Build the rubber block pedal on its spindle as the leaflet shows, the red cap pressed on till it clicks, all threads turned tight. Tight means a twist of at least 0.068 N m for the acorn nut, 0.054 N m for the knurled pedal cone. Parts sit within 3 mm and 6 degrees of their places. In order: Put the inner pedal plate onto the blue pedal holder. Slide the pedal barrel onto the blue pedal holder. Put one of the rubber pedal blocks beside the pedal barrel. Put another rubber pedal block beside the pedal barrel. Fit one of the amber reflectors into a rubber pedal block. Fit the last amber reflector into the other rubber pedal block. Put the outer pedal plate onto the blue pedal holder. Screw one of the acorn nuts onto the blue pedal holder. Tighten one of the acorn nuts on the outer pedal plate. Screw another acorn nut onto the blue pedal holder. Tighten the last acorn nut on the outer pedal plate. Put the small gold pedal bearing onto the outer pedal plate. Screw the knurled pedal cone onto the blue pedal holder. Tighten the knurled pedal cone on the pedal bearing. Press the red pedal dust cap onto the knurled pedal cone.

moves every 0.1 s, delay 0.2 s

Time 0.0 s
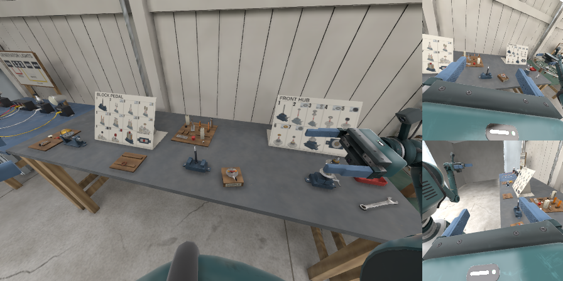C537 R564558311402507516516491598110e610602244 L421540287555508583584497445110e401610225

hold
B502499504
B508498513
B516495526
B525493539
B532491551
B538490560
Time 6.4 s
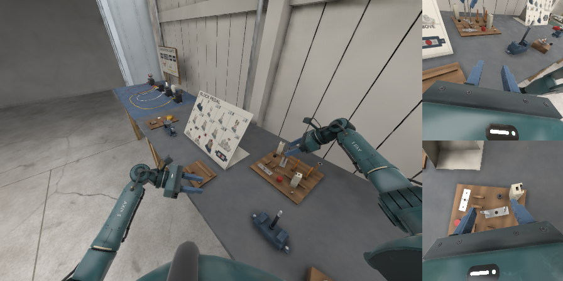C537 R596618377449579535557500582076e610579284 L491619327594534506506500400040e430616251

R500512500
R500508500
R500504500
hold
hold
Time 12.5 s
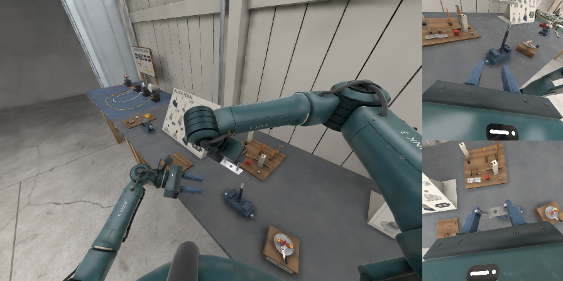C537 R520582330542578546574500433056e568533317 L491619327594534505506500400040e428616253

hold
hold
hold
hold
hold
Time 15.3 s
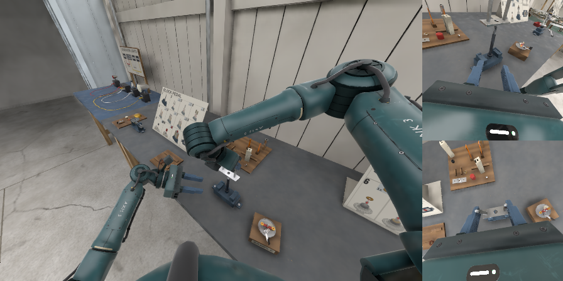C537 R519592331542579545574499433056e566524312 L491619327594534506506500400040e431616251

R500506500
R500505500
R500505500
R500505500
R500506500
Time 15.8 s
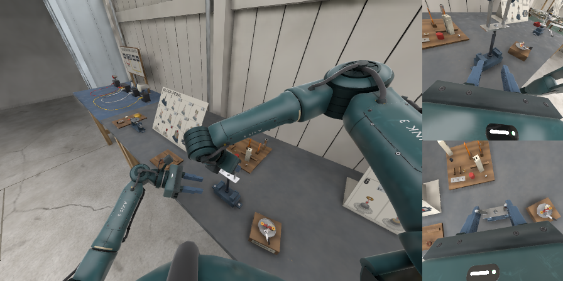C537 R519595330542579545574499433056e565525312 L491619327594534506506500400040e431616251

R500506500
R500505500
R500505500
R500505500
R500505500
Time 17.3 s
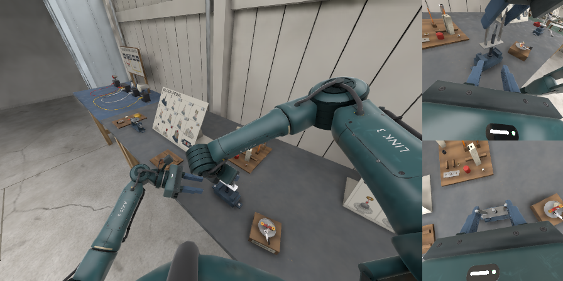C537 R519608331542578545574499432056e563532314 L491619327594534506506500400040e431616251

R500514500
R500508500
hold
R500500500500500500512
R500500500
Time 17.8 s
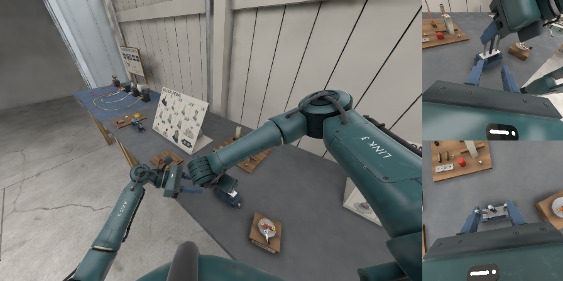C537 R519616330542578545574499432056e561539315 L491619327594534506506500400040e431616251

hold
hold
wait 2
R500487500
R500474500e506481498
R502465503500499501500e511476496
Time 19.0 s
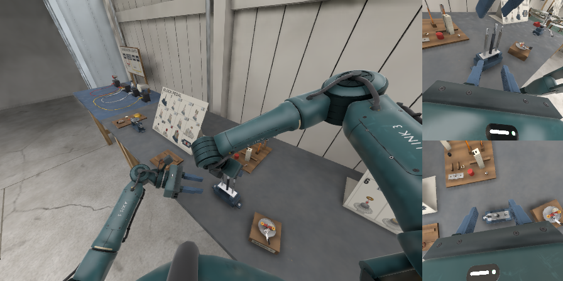C537 R522601334538579548578501437068e570529312 L491619327594534506506500400040e431616251

R532500540501482506500
R532500540501482507500
R532502540501482507500
R533503539501482506500e536508475
R534504539501484501500e521505484
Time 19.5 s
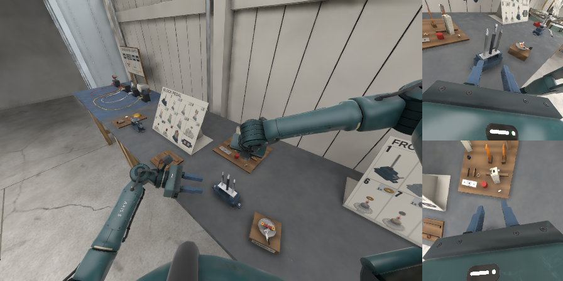C537 R538601355510582556593512465038e599530301 L491619327594534506506500400040e431616251

R535504540502487496500e510503492
R535506539502490494500
R536506540502490493500
R537507541502490493500
R537508541503490493500e497515505
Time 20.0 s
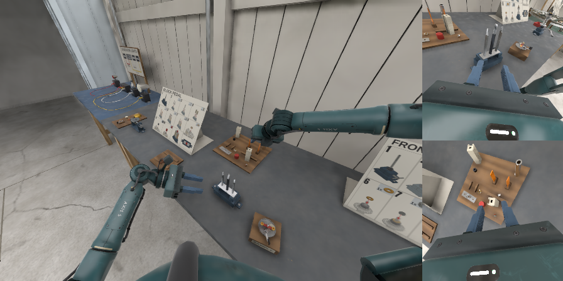C537 R556603376495581559599513491038e609533294 L491619327594534506506500400040e431616251

R536511540503490494500
R534515537502491494500
R524516527
R512516515
R504510506
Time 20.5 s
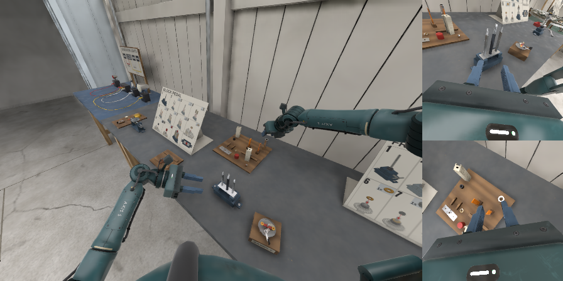C537 R576609397494579561600501509038e606540298 L491619327594534506506500400040e431616251

hold
hold
hold
hold
R499507504
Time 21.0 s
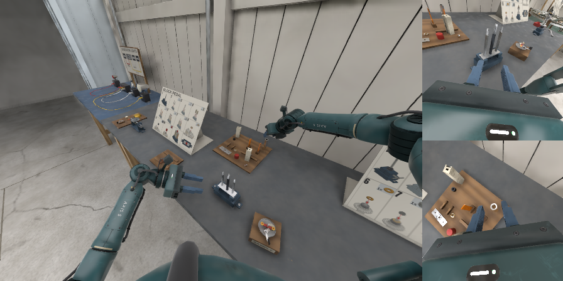C537 R579613401494579561599500510038e603544300 L491619327594534506506500400040e431616251

R499515507
R499519507500499500500
R499518504
R500517502
R499516501
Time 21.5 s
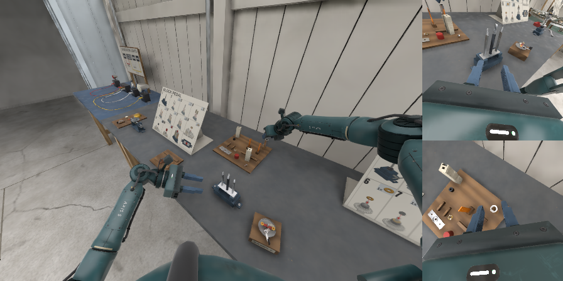C537 R579618403493579561599500511038e601547302 L491619327594534506506500400040e431616251

R500513500
R500509500
R500504500
hold
hold
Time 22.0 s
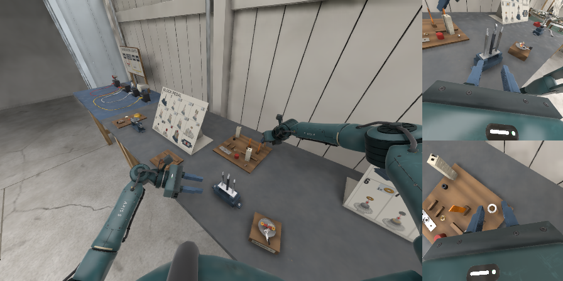C537 R579625404493579561599500511038e598551303 L491619327594534506506500400040e431616251

R500501500500500500462
hold
R500500500
hold
hold
hold
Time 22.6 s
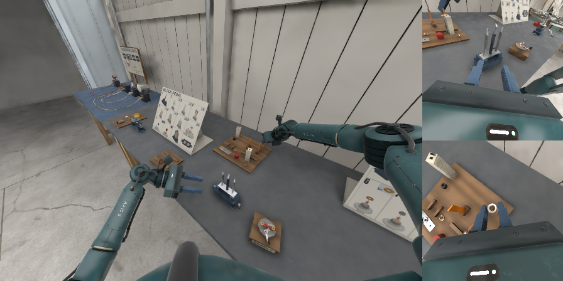C537 R579626404493579561599500511018e598552303 L491619327594534506506500400040e431616251

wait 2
R500485500
R500469500
R500454500
R500449499
R496449495e510472491
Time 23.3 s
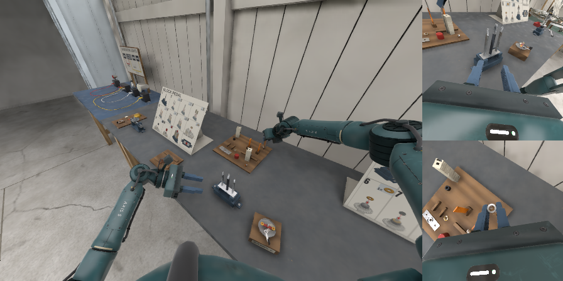C537 R579619404493579561599500511017e600548302 L491619327594534506506500400040e431616251

R491456489500498500500
R481469477500493500500
R471480467500489500500
R466486461500488500500
R463488458499488500500
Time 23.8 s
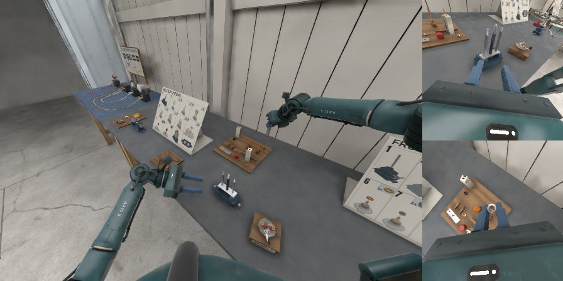C537 R575596398491579561599500515017e607536297 L491619327594534506506500400040e431616251

R462490457499487500500
R463491457500487500500e511494487
R463492457500488500500e508493489
R463494457499487500500
R462496457499487500500
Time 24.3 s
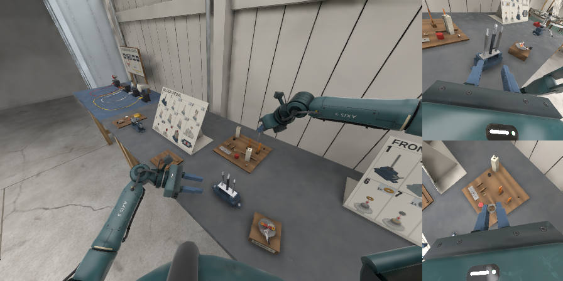C537 R556590377478579558593499537017e615533288 L491619327594534505506500400040e431616251

R462496457499487501500
R463498456499487501500
R463500456500487501500e498496501
R463500456500487501500
R463501457500487500500
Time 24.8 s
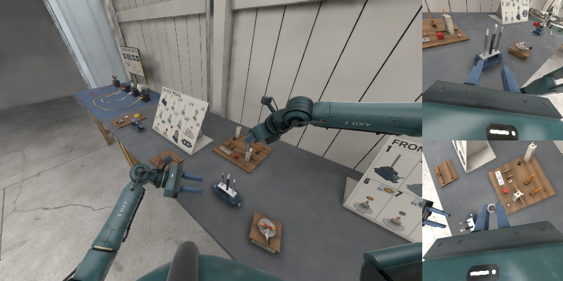C537 R536587354465579551582500557017e617531285 L491619327594534506506500400040e431616251

R467504461499489500500
R473507468499491500500
R483510480
R492511490500498501500
R497507497
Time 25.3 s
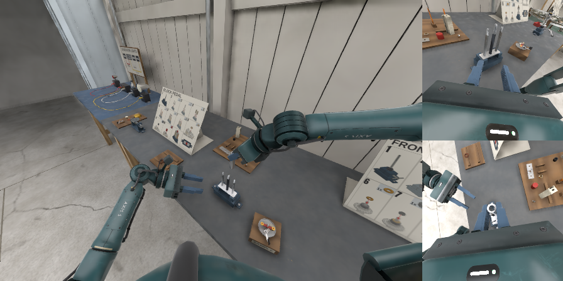C537 R519589333455579542569500573017e614530289 L491619327594534506506500400040e431616251

R500503499
hold
hold
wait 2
R501501501499500499500
R502503501e497497501
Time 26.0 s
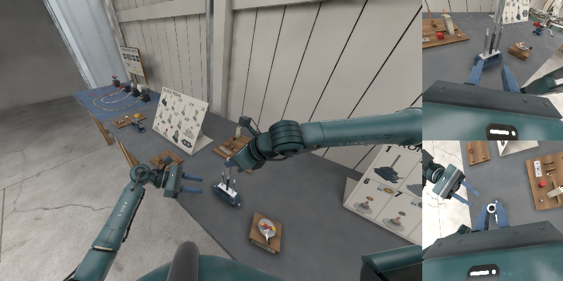C537 R516592330454579541567501574017e613532290 L491619327594534506506500400040e431616251

R501504500
R501505500
R500505500
R500505500
R500506500
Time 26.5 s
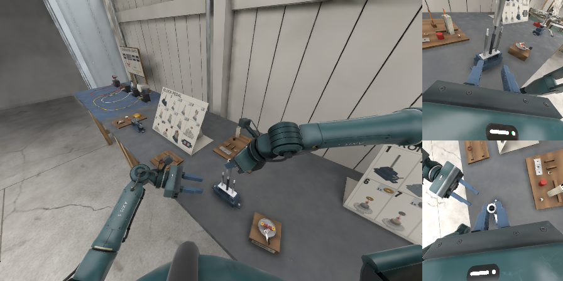C537 R517593330455579541567501574017e612531291 L491619327594534506506500400040e431616251

R500506499
R500506500
R500505500
R500506500
R500506500
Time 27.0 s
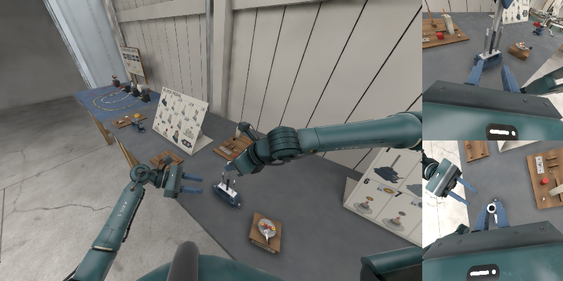C537 R517596330455579541567501574017e612533291 L491619327594534506506500400040e431616251

R500506500
R500505500
R500505500
R500504500
hold
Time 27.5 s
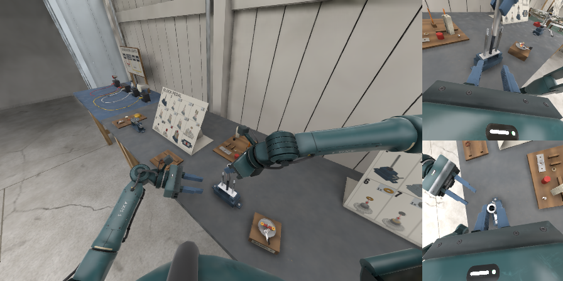C537 R517600330455579541567501574017e612534292 L491619327594534506506500400040e431616251

hold
hold
R500508499
R500517499e496506504
R500525500
R500527500
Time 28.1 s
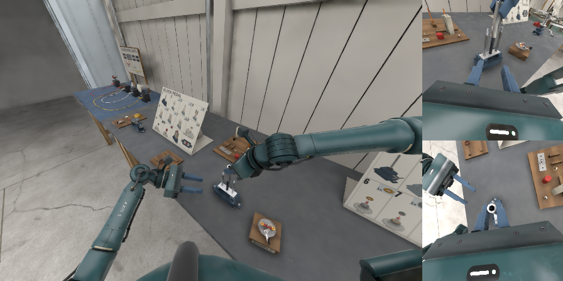C537 R517602330455579541567501574017e612536292 L491619327594534506506500400040e431616251

R500525499
R500519499
R500512499
R500507500
hold
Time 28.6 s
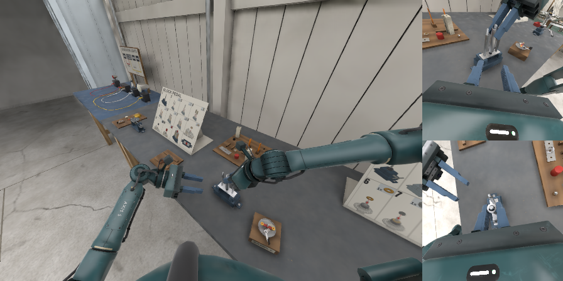C537 R517614330455579541567501574017e610542295 L491619327594534506506500400040e431616251

R500501500500500500510
hold
hold
hold
hold
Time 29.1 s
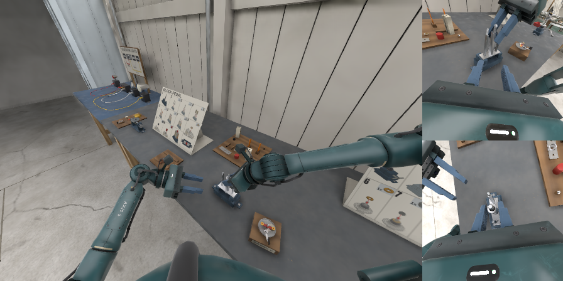C537 R517616330455579541567501574027e610544295 L491619327594534506506500400040e431616251

hold
R500488500e500491499
R501475501e503481496
R505469506500499499500
R510471513500498499500
R519480526500496499500
R528490539500494499516
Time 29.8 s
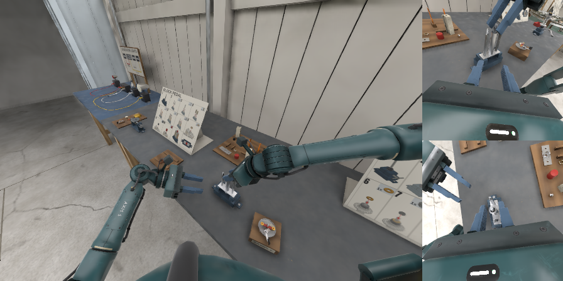C537 R518608331455579541567500574027e611538293 L491619327594534506506500400040e431616251

R532498544500492499500
R531501544500492499500
R531502544500492500500
R531505543500492500500
R532508544500492499500
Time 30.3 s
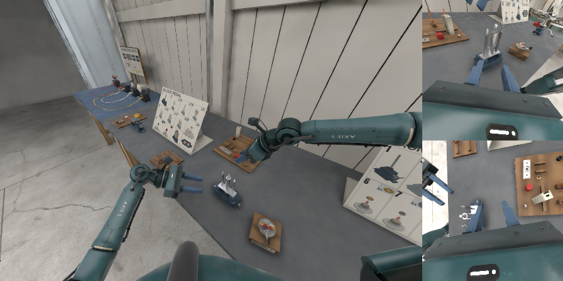C537 R531603350451580534558500581044e615534289 L491619327594534506506500400040e431616251

R531510543501492499500
R530513542501492499500
R528516539500493499500
R520517528
R511517516
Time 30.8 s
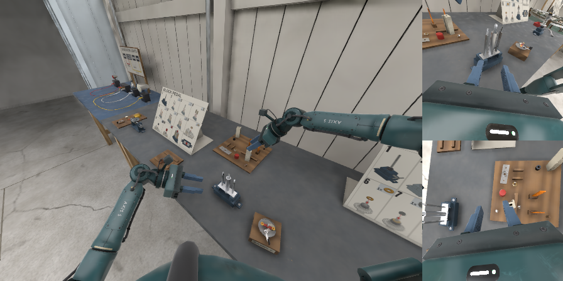C537 R548607372447581527546500589044e611543294 L491619327594534506506500400040e431616251

R505510506501500500500
hold
R501500501
hold
hold
